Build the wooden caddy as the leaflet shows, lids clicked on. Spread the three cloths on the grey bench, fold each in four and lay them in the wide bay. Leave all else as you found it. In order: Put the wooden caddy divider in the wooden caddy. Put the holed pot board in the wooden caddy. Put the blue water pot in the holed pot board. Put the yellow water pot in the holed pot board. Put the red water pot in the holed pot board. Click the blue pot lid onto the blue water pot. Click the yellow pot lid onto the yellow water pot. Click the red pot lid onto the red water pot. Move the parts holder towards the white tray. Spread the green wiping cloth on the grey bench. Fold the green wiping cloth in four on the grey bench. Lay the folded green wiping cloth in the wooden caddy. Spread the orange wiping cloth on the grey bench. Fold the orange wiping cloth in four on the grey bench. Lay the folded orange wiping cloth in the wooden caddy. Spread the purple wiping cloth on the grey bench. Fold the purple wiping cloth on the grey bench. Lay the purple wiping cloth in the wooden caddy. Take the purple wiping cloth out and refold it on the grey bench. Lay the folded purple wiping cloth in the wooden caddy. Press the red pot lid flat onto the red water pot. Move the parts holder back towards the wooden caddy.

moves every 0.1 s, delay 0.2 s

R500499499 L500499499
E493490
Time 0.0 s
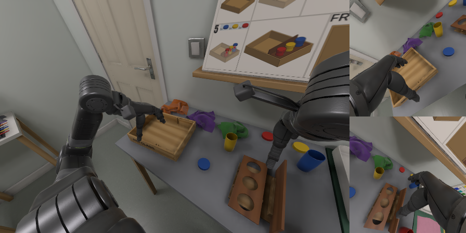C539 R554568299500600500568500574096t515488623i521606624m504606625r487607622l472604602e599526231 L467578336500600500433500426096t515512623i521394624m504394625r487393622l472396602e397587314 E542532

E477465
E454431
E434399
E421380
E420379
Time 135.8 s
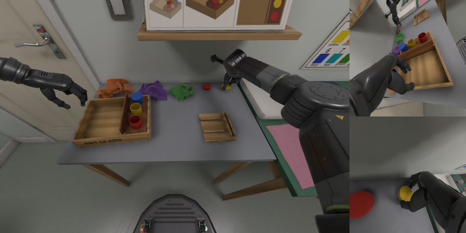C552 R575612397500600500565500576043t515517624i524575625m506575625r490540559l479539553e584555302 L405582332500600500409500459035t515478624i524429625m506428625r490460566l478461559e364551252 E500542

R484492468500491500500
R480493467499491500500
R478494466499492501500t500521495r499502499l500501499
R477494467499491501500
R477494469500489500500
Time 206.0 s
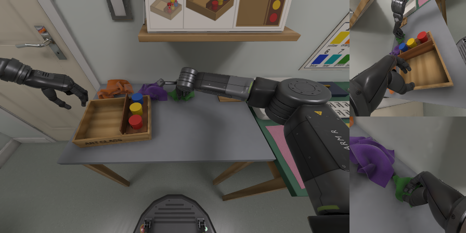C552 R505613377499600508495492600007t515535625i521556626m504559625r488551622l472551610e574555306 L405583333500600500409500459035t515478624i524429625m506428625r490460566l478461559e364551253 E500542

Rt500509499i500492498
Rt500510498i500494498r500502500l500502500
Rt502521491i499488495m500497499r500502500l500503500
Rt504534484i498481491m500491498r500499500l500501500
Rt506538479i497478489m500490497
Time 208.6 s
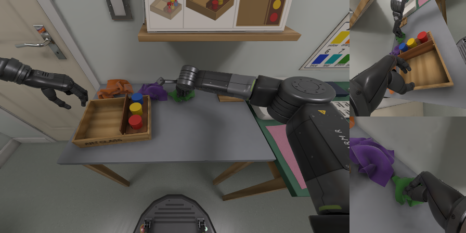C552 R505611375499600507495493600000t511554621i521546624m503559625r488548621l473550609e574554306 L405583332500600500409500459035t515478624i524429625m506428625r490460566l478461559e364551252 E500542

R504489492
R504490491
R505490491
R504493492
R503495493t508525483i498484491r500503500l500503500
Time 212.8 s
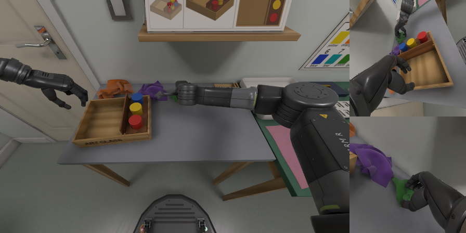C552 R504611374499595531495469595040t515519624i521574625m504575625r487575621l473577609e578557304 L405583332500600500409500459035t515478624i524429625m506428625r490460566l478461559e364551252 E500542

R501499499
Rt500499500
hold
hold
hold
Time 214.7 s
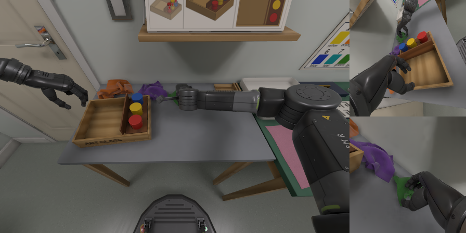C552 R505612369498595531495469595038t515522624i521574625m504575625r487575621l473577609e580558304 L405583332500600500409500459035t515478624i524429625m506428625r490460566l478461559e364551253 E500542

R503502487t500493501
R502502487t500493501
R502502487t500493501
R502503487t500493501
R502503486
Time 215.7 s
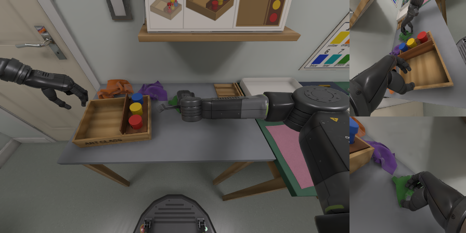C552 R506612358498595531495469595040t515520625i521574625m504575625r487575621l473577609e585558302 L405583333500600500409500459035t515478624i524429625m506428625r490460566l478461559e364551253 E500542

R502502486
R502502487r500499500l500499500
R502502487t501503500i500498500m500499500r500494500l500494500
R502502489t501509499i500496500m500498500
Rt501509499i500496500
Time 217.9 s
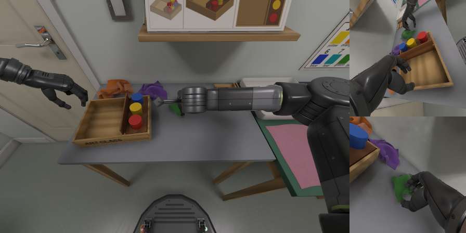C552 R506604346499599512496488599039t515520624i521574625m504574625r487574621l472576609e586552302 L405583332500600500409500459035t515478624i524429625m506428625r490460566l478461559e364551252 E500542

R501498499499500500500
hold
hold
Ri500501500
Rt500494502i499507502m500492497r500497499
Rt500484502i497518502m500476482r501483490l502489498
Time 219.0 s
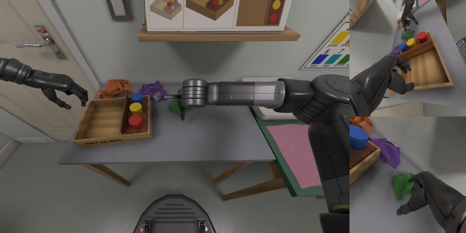C552 R506603345499600507496493600067t515492624i516602625m506544584r490540581l479540582e586550302 L405583332500600500409500459035t515478624i524429625m506428625r490460566l478461559e364551252 E500542

Rm500500496r500501495
Rt500507501i500492502l500500498
Rt500513501i500486502
Rt500516501i500483501
Rt500513500i500487500
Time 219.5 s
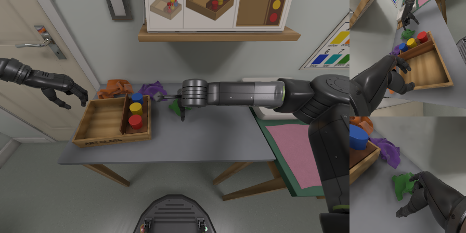C552 R506603345499600507496493600065t515492624i515601625m506544574r490540567l478539560e586550302 L405583332500600500409500459035t515478624i524429625m506428625r490460566l478461559e364551252 E500542

Rt500513500i500488500
Rt500513500i500487500
Rt500513500i500489500
Rt501507500r500500499
Rt500498500i500499500r500501500
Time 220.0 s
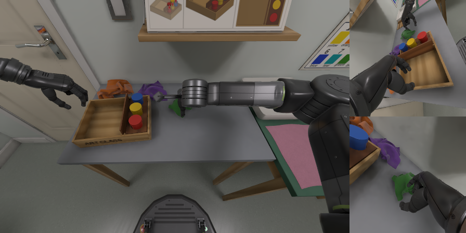C552 R506603345499600507496493600034t515513624i515579625m506544574r490540566l478539559e586550302 L405583332500600500409500459035t515478624i524429625m506428625r490460566l478461559e364551252 E500542

Rt500501500i500499500r500501500
Rt500508499i501491499
Rt502522495i503478494m500500497r500500497l501501498
Rt500501500i500501500m500500501r500499500l501500500
Rm500500501l500500501
Ri498512503
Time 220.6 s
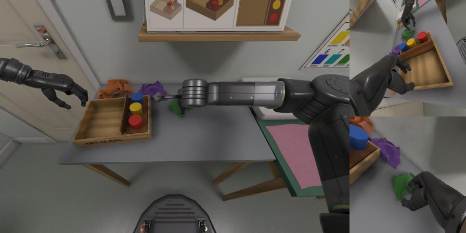C552 R506603345499600507496493600010t516528623i517563623m506544573r490541565l479539559e586550302 L405583332500600500409500459035t515478624i524429625m506428625r490460566l478461559e364551252 E500542

hold
hold
R500502501500497500500
R500504504500494500500
R500508506500491500500
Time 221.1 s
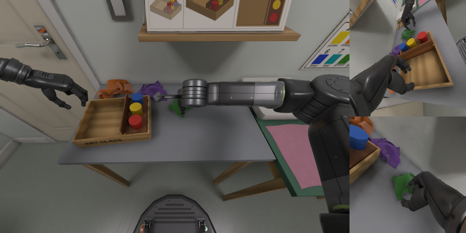C552 R506603345499600507495493600021t515522624i515572626m506544574r490540566l478539560e586550302 L405583332500600500409500459035t515478624i524429625m506428625r490460566l478461559e364551252 E500542

R500510506500490500500
R500512505500492500500
R501511504500495500500
R501509502
R501506501501499501500
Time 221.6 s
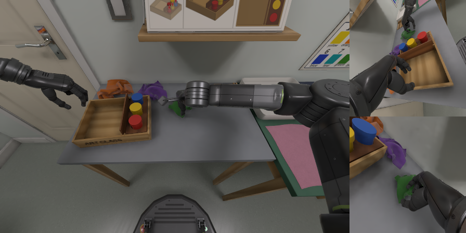C552 R506608348499600506481493598021t515522624i515572626m506544574r490540566l478539560e588552301 L405583332500600500409500459035t515478624i524429625m506428625r490460566l478461559e364551252 E500542

R501503500
hold
R501499499500500500500
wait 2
R500500499
R500502499
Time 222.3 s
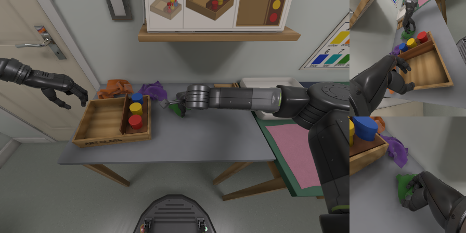C552 R506611349499600507480493598021t515522624i515572626m506544574r490540566l478539560e589554301 L405583332500600500409500459035t515478624i524429625m506428625r490460566l478461559e364551252 E500542

R501504499
R501504499
R501505499
R501505499
R501505499
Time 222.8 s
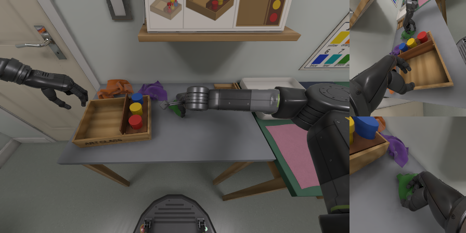C552 R506613349499600507480493598021t515522624i515572626m506544574r490540566l478539560e588555301 L405583332500600500409500459035t515478624i524429625m506428625r490460566l478461559e364551252 E500542

R501505499
R501499499
hold
Rt500499501
hold
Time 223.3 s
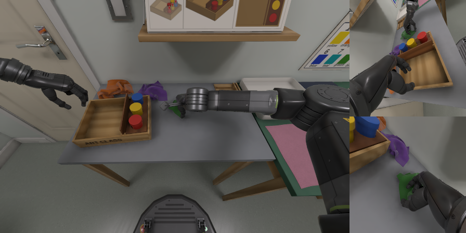C552 R506614349499600507480493598021t515522624i515572626m506544574r490540566l478539560e588556301 L405583333500600500409500459035t515478624i524429625m506428625r490460566l478461559e364551253 E500542

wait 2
R501500499
R501501499
R501502499
hold
Rt501498500
hold
R501503499
Rt501498500
hold
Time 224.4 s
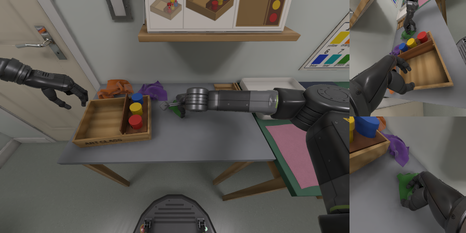C552 R506614349498600507480493598021t515522624i515572626m506544574r490540566l478539560e588556301 L405583333500600500409500459035t515478624i524429625m506428625r490460566l478461559e364551253 E500542

R501502499
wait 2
R501502499499500500500
R501502499498500499500
R501502500497500499500
R501502500497500499500
R501502499497500500500
Ri499500499
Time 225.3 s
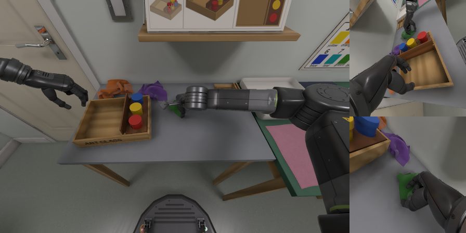C552 R506614349499600504479496598021t515522624i515572626m506544574r490540566l478539560e587556301 L405583333500600500409500459035t515478624i524429625m506428625r490460566l478461559e364551253 E500542

hold
R501503499
Rt499500500
Rt500506499i501496500m500500499r500500499l500500499
Rt501511498i502491499m500500497r500500497l501500497
Rt501514497i502488498m500500497
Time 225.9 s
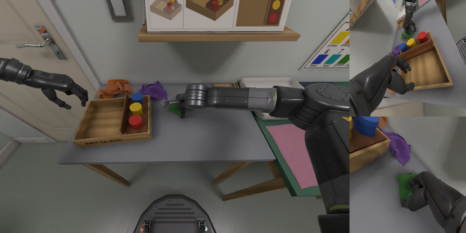C552 R506614349499600502479498598022t515521624i515572625m506544574r490540566l478539560e587556301 L405583333500600500409500459035t515478624i524429625m506428625r490460566l478461559e364551253 E500542

Rt500509499i501491499m500500497r500500497l501501497
Rt500503500i500497500m500500497r500500497
Rt499498501i499501501m500500497r500500497l500500498
Ri499502501m500500497r500500497l500500498
R501502498501500500500t499497501i499502501r500501499l500501498
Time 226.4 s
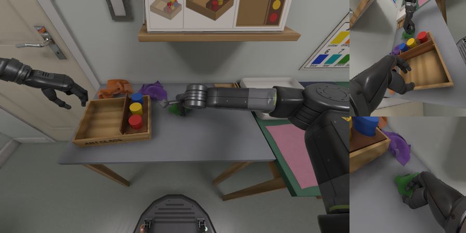C552 R506615349499600502479498598004t516534622i516561623m506544569r490540562l479540556e587556301 L405583332500600500409500459035t515478624i524429625m506428625r490460566l478461559e364551253 E500542

Rt500498501m500501500l500501500
R502503498501500500500t500498501i500503501m500500502r500501502l500500502
Rm500500503
Rm500500503r500500502l500499502
Rt500497501i499502501m500500503r500500502l500499502
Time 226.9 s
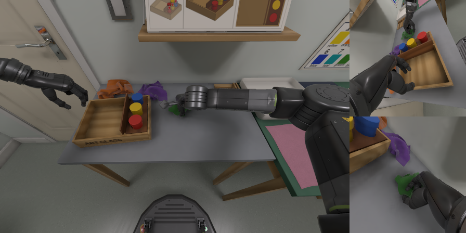C552 R506614349499600504479496598006t515532623i516562624m506544568r490541560l479541554e587556301 L405583333500600500409500459035t515478624i524429625m506428625r490460566l478461559e364551253 E500542

hold
Rm500500502r500500502
Rl501500501
hold
Rt500501500i500499500
Rt501513496i502487496m500500499r499500499l500500499
Rt502525491i504476490m500500497r499500497l500500498
R501502499t504530486i506471485r500500497l500500498
Ri505476488m500500497r500500497l501501498
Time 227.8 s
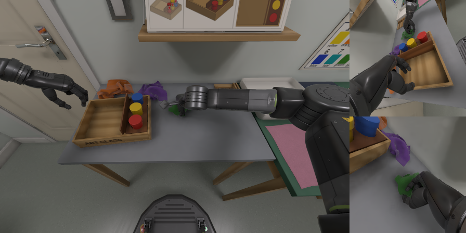C552 R506615349499600504479496598001t516536622i516559624m507544572r490541564l479539558e588556301 L405583333500600500409500459035t515478624i524429625m506428625r490460566l478461559e364551253 E500542

R501502499t503524489i504478489m500500497r500500497l501501498
Rt503521490i504480490m500500497l500501498
Rt502517493i503484493m500500497r500501497l500500498
R501502499t502508497i501492497m500500497l500500498
Rt501504499i500496499m500500497r500501498l500501498
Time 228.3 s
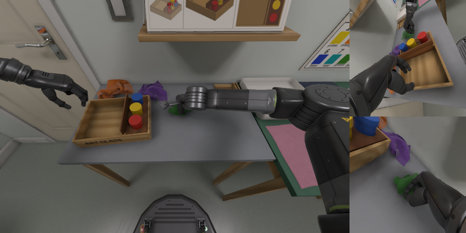C552 R506615349499600504479496598000t515544621i518551622m507544567r490541560l479540554e587556301 L405583333500600500409500459035t515478624i524429625m506428625r490460566l478461559e364551253 E500542

R502503499t501501500i500499500m500501498r500501498
Rt501500501i500501501l500501499
Rt501498501i500502501m500501500r500501500
Rt501497501i500503501m500500502r500500502l501499501
Rt501496501i499503501m500499504r500499503l501499503
Rt501500501i500500501m500499505r500499504l501499504
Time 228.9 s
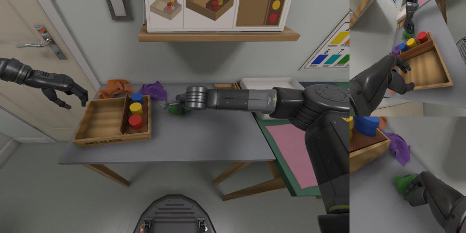C552 R506615349499600504479496598000t515542622i517553623m507545563r490542556l478542551e588556301 L405583333500600500409500459035t515478624i524429625m506428625r490460566l478461559e364551253 E500542

Rt502511496i502489496
Rt503523489i504478488m499500500r499500500l500499500
Rt504529484i505473483m500500497r500501498l500500498
Rt505528485r500501497
Ri505474484m500500497l500501498
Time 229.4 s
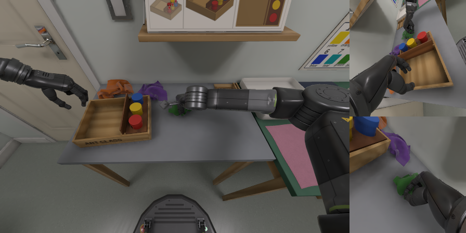C552 R506615349499600504479496598000t515543622i518551623m507544568r490541561l479540555e588556301 L405583333500600500409500459035t515478624i524429625m506428625r490460566l478461559e364551253 E500542

Rr500501498l500501498
Rt508527485i505473484m500501498r500501498
Rl500501499
R501499499500500500500m500501499
Rt508528485
R501497498
R501493498
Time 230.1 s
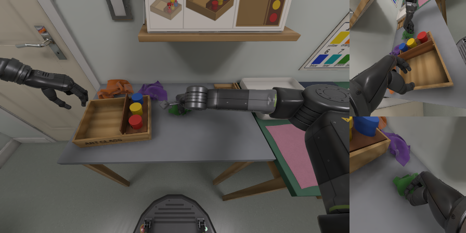C552 R506615349499600504479496598000t511545621i518550623m507545563r490543556l478542551e588556301 L405583333500600500409500459035t515478624i524429625m506428625r490460566l478461559e364551253 E500542

R501489498i505473483
R501487499
R501486499
R501486500
R501489500t506489507i497515509m500498511r500497510l501497508
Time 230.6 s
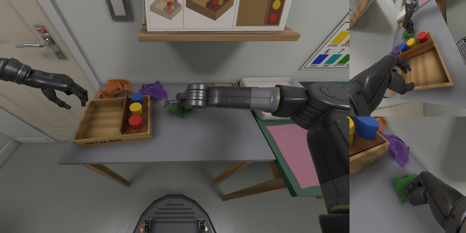C552 R506611349499600504479496598000t509549620i518546621m507545563r490543556l478542551e588554301 L405583332500600500409500459035t515478624i524429625m506428625r490460566l478461559e364551252 E500542

hold
Ri498510505
Rt508504499i501495498m500500502r500500501l500500501
R501497500t508501500i500499499m500500497r500500497l501500497
R502492501501498500500t507496502i500504502
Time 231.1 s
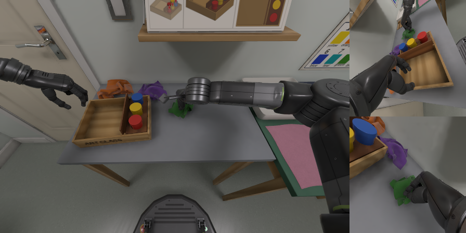C552 R506607349499600504479496598000t508549621i518545623m507543573r490540566l479539559e588552301 L405583332500600500409500459035t515478624i524429625m506428625r490460566l478461559e364551252 E500542

R503487503502497501500m500500497r500500497
R503486504502497501500t506496502i500505502m500500497r500500497l500501498
R503487503502497501500r500501498l500501499
Rt505496501i500504502
R501497500
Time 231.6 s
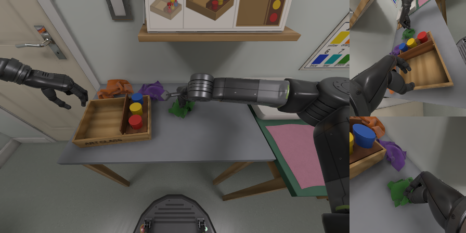C552 R506604350498600506476494597000t508549621i519544623m506544570r490540562l479539555e590550300 L405583332500600500409500459035t515478624i524429625m506428625r490460566l478461559e364551252 E500542

Ri501504502
hold
Rt502497502i501505502
Rt501492502i501511503m500499504
Rt501477505i502530506m499500521r499500501
Rt501458505i504547503m498525548r500500502l500500502
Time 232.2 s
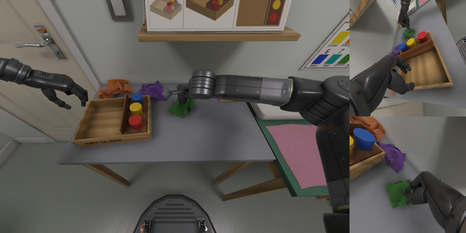C552 R507602351498600507475493596000t509549620i520545624m506544568r491541561l479540555e590550300 L405583332500600500409500459035t515478624i524429625m506428625r490460566l478461559e364551252 E500542

Rt503455501i505545499m499549549r500501503l500500503
Rt504461497m501558530r500501503
Rt503478496i501514497r500500502l500500502
Ri500509497m501518500
Rt501498499r500499501
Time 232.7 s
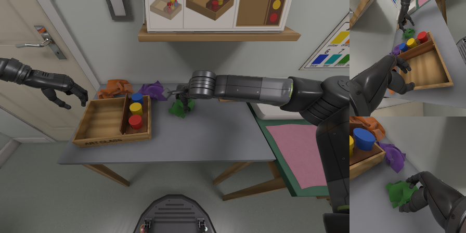C552 R507602351498600507475493597081t512497625i525597627m505588625r490541564l479540558e590550300 L405583332500600500409500459035t515478624i524429625m506428625r490460566l478461559e364551252 E500542

Rt501505501i499500500m500498499r500499501l500499501
R501500499t501511502i500493501m500490500
R501502499t501515501i500490500m500488500
R501503499t501514501i499493499m500488500
R501504499t501512500i499496498m500488500
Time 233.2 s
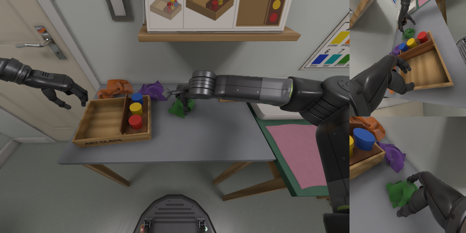C552 R507602351498600507475493596092t514493624i524599626m506601625r490540566l479539559e590550300 L405583332500600500409500459035t515478624i524429625m506428625r490460566l478461559e364551252 E500542

R501504499t500506500i500494499m500495500
R501504499t500504500i500496500m500495500
R501504499t500501500i500495500
R501504499500500499500t500502500i500499500m500499500
R501504499t500510499i500496500m500496499r500500498l500500499
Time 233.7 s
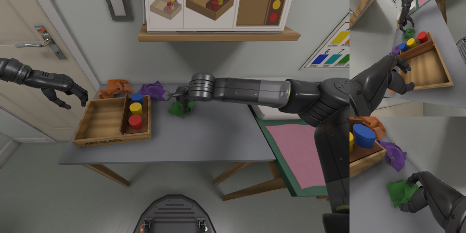C552 R507605351498600507475493597062t515510624i524587625m506586625r490540566l478539560e590551300 L405583332500600500409500459035t515478624i524429625m506428625r490460566l478461559e364551252 E500542

R500504499t500501500i500499500m500499500r499500500l501500500
R501505499t500497500i500498500r500500501
R501504500l500500501
R501503500
R500502499
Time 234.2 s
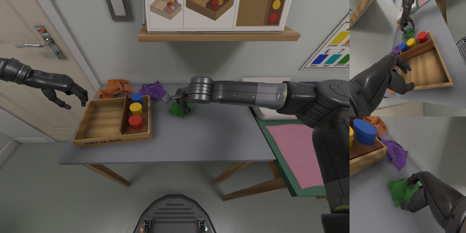C552 R507607351499600507475493596056t515513624i524584626m506583625r490540566l479539559e590552300 L405583332500600500409500459035t515478624i524429625m506428625r490460566l478461559e364551252 E500542

hold
hold
R501499499
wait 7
R501501499
R501502499
R501504499
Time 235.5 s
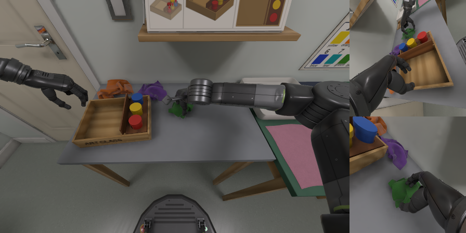C552 R507609351499600507475493597058t515510624i524583625m506583625r490540566l478539560e590553300 L405583332500600500409500459035t515478624i524429625m506428625r490460566l478461559e364551252 E500542

R501504499
R501505499
R501504499
R501505499
R501505499
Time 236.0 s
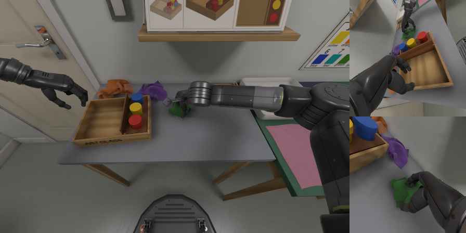C552 R507611351499600507475493597058t515510624i524583625m506583625r490540566l478539560e590554300 L405583332500600500409500459035t515478624i524429625m506428625r490460566l478461559e364551252 E500542

R501505499
R501504499
R501505499
R501506499500500501500m501501500
R501498499500500500500
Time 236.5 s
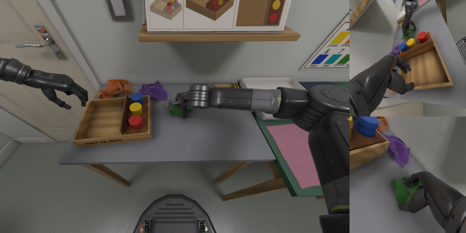C552 R507613351499600507475493596058t515510624i524583625m506583625r490540566l478539560e589556300 L405583332500600500409500459035t515478624i524429625m506428625r490460566l478461559e364551253 E500542

R501498499
Rm500501501
hold
hold
hold
